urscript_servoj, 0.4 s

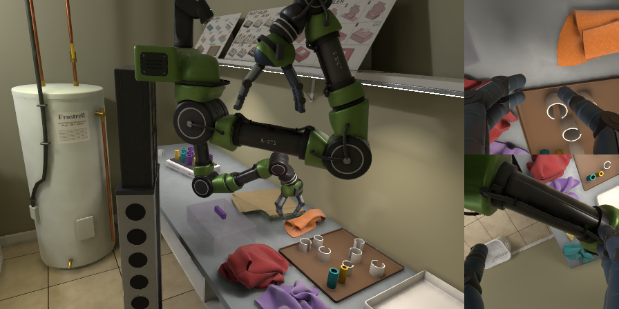R joints 29 79 128 20 115 -14, 233 -344 1479, 0 0 -100, 100 0 0, 126, tips 0 -75 146, 12 74 147, -12 74 147. L joints -33 4 119 -24 -91 -148, 461 31 974, -1 1 -100, 99 12 -1, 38, tips 0 28 145, 12 -27 146, -12 -27 147. Torso joints 674. Base. Camera 37 -1031 1590, 15 94 -32, 99 -15 5
servoj([0.5042, 1.3798, 2.2392, 0.3507, 2.0051, -0.2461]) # right
rq_move(0) # right
set_thumb([0.000, -0.075, 0.146]) # right
set_index([0.012, 0.074, 0.147]) # right
set_middle([-0.012, 0.074, 0.147]) # right
servoj([-0.5719, 0.0620, 2.0856, -0.4260, -1.5816, -2.5817]) # left
rq_move(179) # left
set_thumb([0.000, 0.028, 0.145]) # left
set_index([0.012, -0.027, 0.146]) # left
set_middle([-0.012, -0.027, 0.147]) # left
set_torso([0.674])
set_base([0.000, 0.000, 0.0000])

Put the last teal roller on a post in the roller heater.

servoj([0.5042, 1.3803, 2.2396, 0.3501, 2.0042, -0.2471]) # right
servoj([-0.7195, 0.2584, 1.8174, -0.3674, -1.4783, -2.6304]) # left
set_thumb([0.000, 0.027, 0.146]) # left
set_index([0.012, -0.026, 0.146]) # left
set_base([0.000, 0.000, 0.0002])
